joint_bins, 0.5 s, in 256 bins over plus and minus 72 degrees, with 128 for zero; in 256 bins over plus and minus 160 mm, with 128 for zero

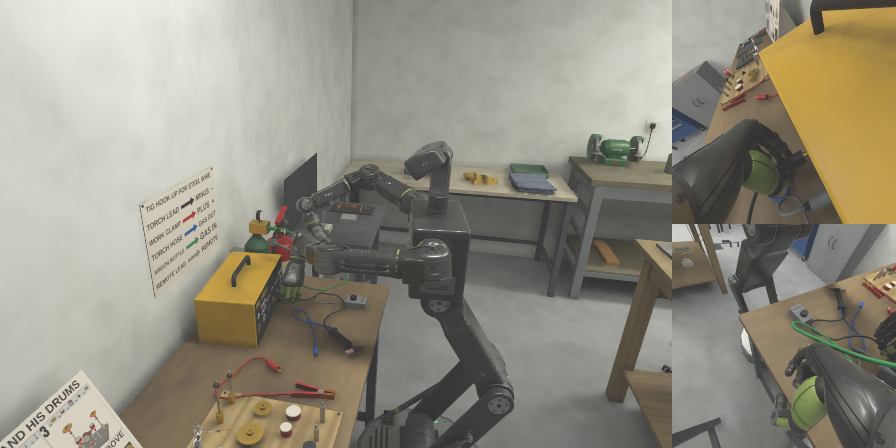R joints 107 48 -125 83 -52 88 94, 417 -322 115, -19 -37 -91, -47 85 -25, 15, tips 17 26 107, 17 69 108, 6 43 74, -10 40 66, -21 39 60. L joints 84 -11 -100 54 -112 110 -23, 531 -14 69, 16 0 -99, 1 -100 0, 15, tips 15 -31 124, 20 -61 126, 4 -61 125, -12 -54 122, -27 -56 110. Torso joints 457. Base. Camera 177 1378 947, 11 -92 -38, -99 -13 1

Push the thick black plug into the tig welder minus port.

128 128 128 128 128 128 128 41 128 128 128 128 128 128 128 128 128 128 128 128 128 128 128 128 127 128 123 127 127 125 1 128 128 128 128 128 128 128 128 128 128 128 128 128 128 128 128 128 128 128
